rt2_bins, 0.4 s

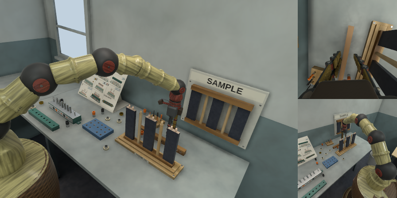R 678 -445 114, -1 0 -100, -100 -4 1, 46. Base. Camera -219 -688 812, 80 35 -48, 44 -89 9

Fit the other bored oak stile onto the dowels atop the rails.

0 132 131 100 128 127 88 166 128 128 128
